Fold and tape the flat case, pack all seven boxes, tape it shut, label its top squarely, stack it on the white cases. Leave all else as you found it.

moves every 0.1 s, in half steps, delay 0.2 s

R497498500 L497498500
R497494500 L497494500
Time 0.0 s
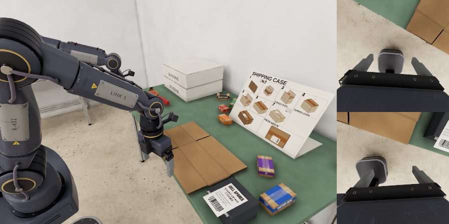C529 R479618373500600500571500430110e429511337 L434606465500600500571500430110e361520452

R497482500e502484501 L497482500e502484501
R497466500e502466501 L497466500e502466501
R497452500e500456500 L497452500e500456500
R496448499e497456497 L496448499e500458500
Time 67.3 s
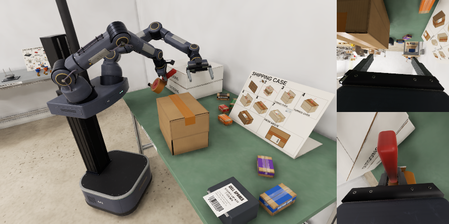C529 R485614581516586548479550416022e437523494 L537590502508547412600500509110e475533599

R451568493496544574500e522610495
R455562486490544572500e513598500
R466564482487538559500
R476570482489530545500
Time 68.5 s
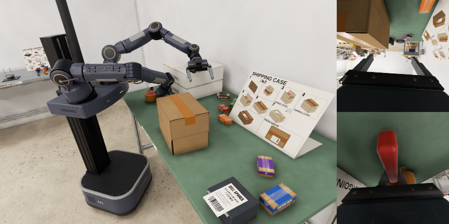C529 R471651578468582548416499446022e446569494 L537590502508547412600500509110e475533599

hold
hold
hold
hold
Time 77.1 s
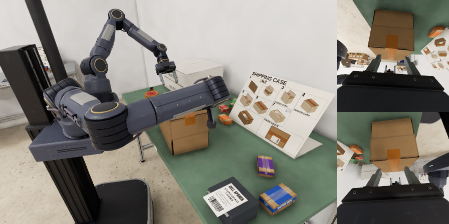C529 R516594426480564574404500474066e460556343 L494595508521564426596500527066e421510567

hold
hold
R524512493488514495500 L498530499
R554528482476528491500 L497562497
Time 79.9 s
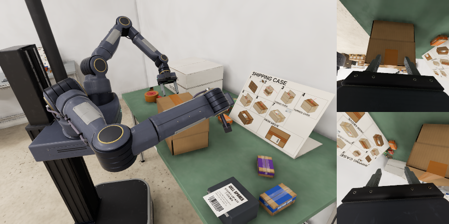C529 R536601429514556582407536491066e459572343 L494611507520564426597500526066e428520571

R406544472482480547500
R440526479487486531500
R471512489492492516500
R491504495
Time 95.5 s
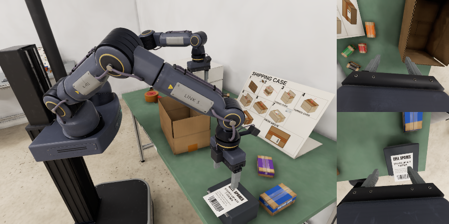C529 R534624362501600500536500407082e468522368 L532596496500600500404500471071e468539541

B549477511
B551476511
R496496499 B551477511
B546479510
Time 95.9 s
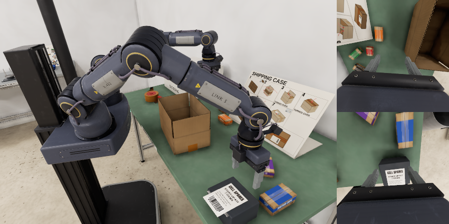C529 R552624360500600500538500408082e487522365 L547597494500600500405500469071e482539537

B537483508
B524489505
hold
hold
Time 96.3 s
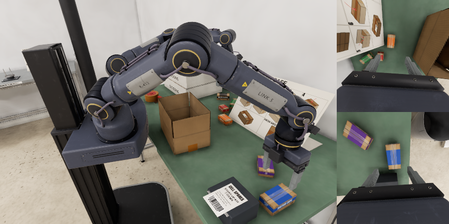C529 R576624358500600500541500409082e509521361 L567596492500600500406500466071e499539534

hold
hold
hold
hold
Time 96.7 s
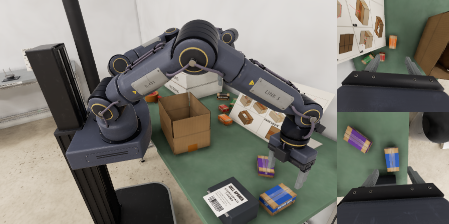C529 R577623358500600500541500409082e512521360 L568596492500600500406500465071e501539533

hold
hold
hold
R499500502 L497502500
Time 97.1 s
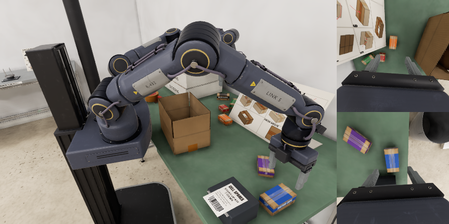C529 R578624358500600500541500409082e512522360 L569596492500600500406500466071e502539533

R499510502 L497520500
R496522502 L497542500
R496532502 L497568500
R496536502 L497588500e508548506
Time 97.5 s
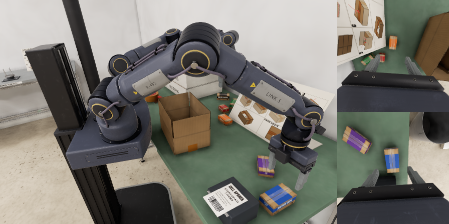C529 R578626358500600500541500409082e513523360 L568601492500600500406500466071e502541533

R499544502 L497596500e509556505
R497552503 L497596500e510556500
R497554503 L497598500500502500500
R496548502 L497598500
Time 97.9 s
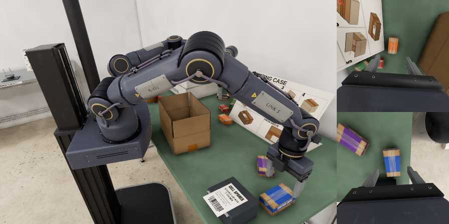C529 R578635358500600500541500409082e515527360 L568618492500600500406500466071e503548534

R497540503 L497596500
R499534502 L497594500498500499500
R499526502 L497578500e505552491
R497520500 L499558502e499544494
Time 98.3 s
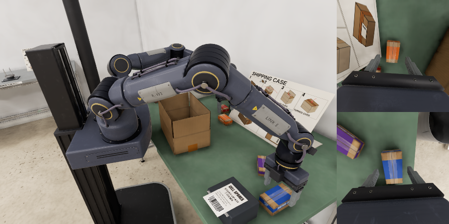C529 R578645359500600500541500409082e518534360 L568640491499600500406499466071e505559533

R497514500 L497538500
R497510500 L497526500
R499506502 L497512500
hold
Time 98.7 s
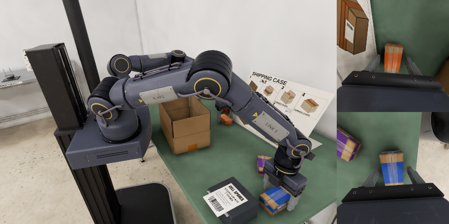C529 R578649359500600500541500409082e519537360 L568652491500600500406500466071e505568532

hold
R497498500500500500464 L497498500500500500464
hold
hold
hold
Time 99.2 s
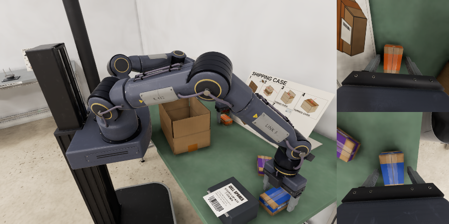C529 R578650359500600500541500409082e519538360 L568653491500600500406500466071e505569532

L499498502
hold
hold
hold
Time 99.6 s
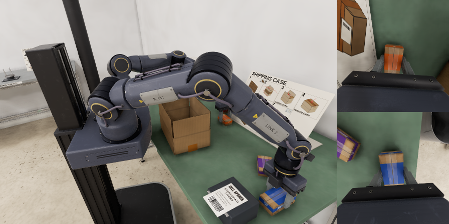C529 R578650359500600500541500409056e519538360 L568653492500600500406500466045e505569532

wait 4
R497496503
hold
hold
hold
R497470500 L497474500
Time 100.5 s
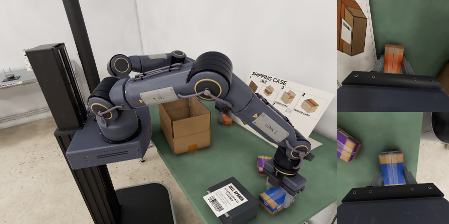C529 R577650359500600500541500409055e519538360 L568653492500600500406500466044e505569532

R496442502 L496444499501496498500
R484412516 L485412496501480498500e494452516
R470396530500504500500 L475392490500460500500e489442520
R460386539500506500500 L465384486499448502500
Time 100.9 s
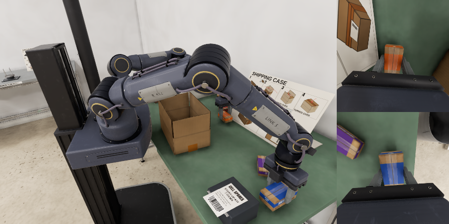C529 R577643359500600500541500409055e518534360 L568645491500600501407500464044e505565533

R454392543 L459386484499446502500
R453394544502504501500 L460386482500446500500e480426512
R452398546502506501500 L458386481500446500500e480434509
R445404553500506500500 L451390478499446502500
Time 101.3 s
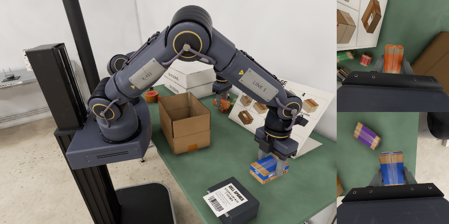C529 R569619368501600500538500408055e508514363 L560621488500600500427500432044e502550537

R438414563499504502500 L444396474499446502500
R426436571499504502500 L424420466499446502500
R418462577502506501500 L406448456500446500500e469448506
R414482585502506501500 L395476452500446500500e472458505
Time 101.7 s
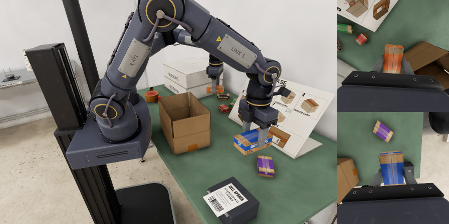C529 R557600380500600500535500406055e495498367 L550598483501600500459500409044e496534539

R413492586 L391498449499448502500e477462499
R413498586500504500500 L391516449499446502500e485466493
R413500584500506500500 L397526452499448502500e493474486
R410498587 L414526460499456502500e497480485
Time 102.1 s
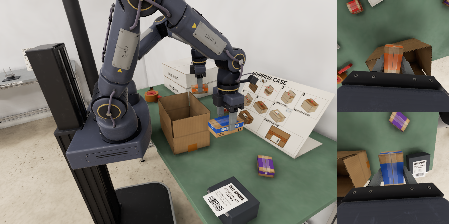C529 R539597398500600500531500405055e484490372 L527595473501600500497500400044e490523540

R414498585502504501500 L438520472499468502500e501488486
R430498569502504501500 L466510485
R451498547 L489502494500496500500
R471498525500502500500
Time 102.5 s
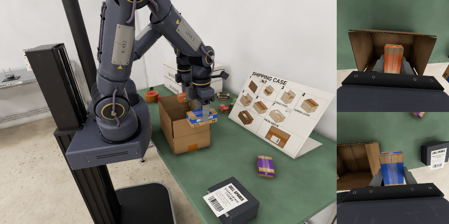C529 R521597416500600500528500404055e478486377 L511600466500600500526500403044e489518537

hold
hold
hold
hold
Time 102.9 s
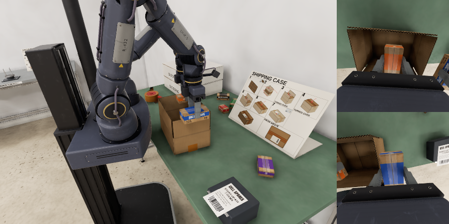C529 R517597421500600500526500404055e477485379 L511600465500600500526500404044e489518536

hold
L497498500
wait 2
L497522500
L497548500
L498578499e531542497
L498598499e539558496
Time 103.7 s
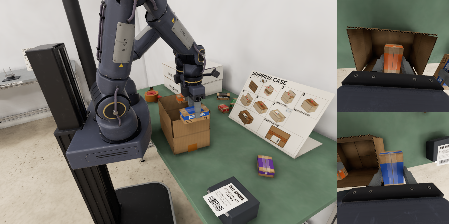C529 R517597420500600500526500404055e477485379 L511601465500600500526500404044e489519536

L497606500498500499500e539564493
L497604500e536562488
L497606500e534566487
L498602499e531568484
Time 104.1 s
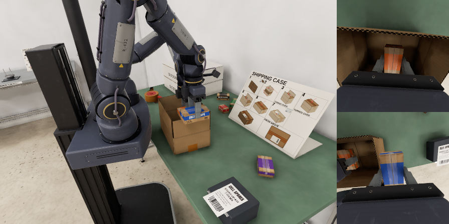C529 R517597420500600500526500404055e477485379 L511622465500600500526500404044e497530535

L498590499e526562485
L497570500e517550488
L497548500e512536489
L497530500500500500514e507524495
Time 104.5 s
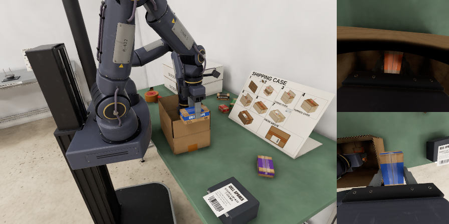C529 R517597420500600500526500404055e477485379 L511644465500600500526500404044e504544531

L498512499500500500508
hold
L497498500
hold
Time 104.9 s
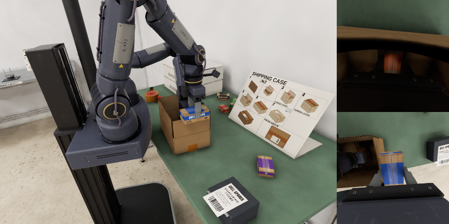C529 R517597420500600500526500404055e477485379 L511652465500600500526500404044e506550530

hold
hold
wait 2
L500474500
L500444500
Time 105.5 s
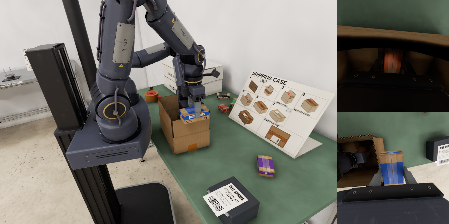C529 R517597420500600500526500404055e477485379 L511652465500600500526500404052e506549530

L500410500e479440513
L497390500e470428517
L497378500e463422516
L497376500500500500534e459424515
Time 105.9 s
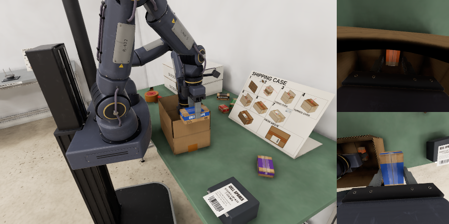C529 R517597420500600500526500404055e477485379 L511638465500600500526500404052e503542532

L500378500e456430516
L503382505500498500500e454438514
L528408529e457460524
R499498504 L556438554e463486532
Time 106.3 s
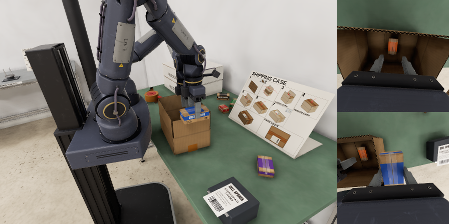C529 R517597420500600500526500404055e478484379 L511611465501600500526500404052e494525535

R495492525 L575468572500498503500e474504535
R490482549 L583490582e486518533
R485474578 L586500584e494524526
R480472603 L589500587501498498500e499528523
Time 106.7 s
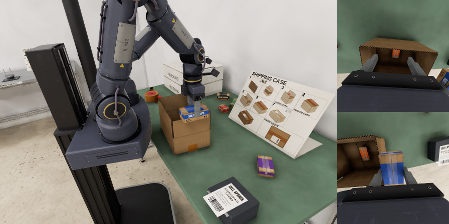C529 R516596424500600500526500404055e478485380 L524600477499600500528500404086e486520542

R478476617 L589500587e506530515
R480486616 L586504584501498498500e511530509
R478496617 L586516584e519538502
R478504614 L581530578501498498500e525544498
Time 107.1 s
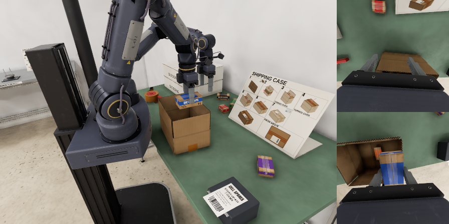C529 R513591446500600499526499404055e481485390 L543600495500600500529500404086e486526547

R478516614 L576550571e531554494
R479524610 L572566567e535560490
R483524587 L567578563501498498500e536568485
R487518559 L561578555e538570479
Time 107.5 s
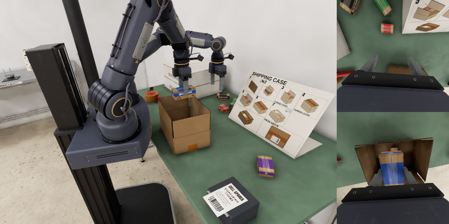C529 R509594471500600499526499404055e487489408 L561608512499600499530500404086e491535546

R493508531 L550568544e531562479
L535548529
R498498496 L517524514
L504506501
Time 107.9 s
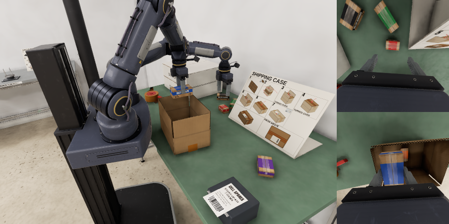C529 R507597483500600500526499404055e489494421 L573624524499600499530500405086e498549543

hold
hold
hold
hold
R498498496 L499496494
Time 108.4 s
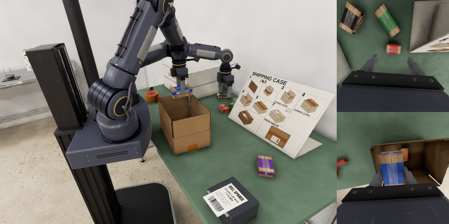C529 R507597482500600500526500404055e489494420 L575626525500600500530500405086e499552541

hold
hold
hold
R503520500 L498514496
R506544502 L498530496
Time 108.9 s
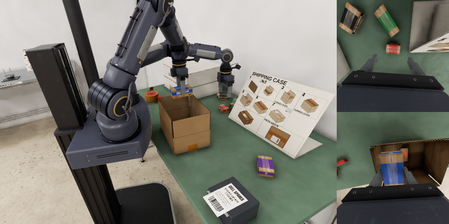C529 R507597482500600500526500404055e489494420 L575626524500600500530500405086e499552541

R506574502 L498542499
R503594500 L498546499
R500604497 L498556496500502500500
R500606497e531558547 L497562495
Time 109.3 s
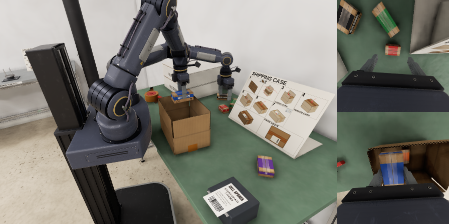C529 R508607483500600500526500404055e492498425 L575631524500600500530500405086e500554541

R498604499 L498554496
R498602499 L497544497
R497586497 L497534497
R498570496 L497528497e501530496
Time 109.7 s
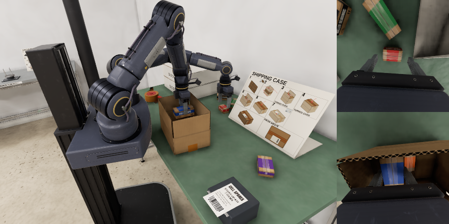C529 R509630483500600499526499404055e498510436 L575644524500600500530500404086e501562539

R498544499 L498520499e501524496
R500530497 L498516499
R498512499
hold
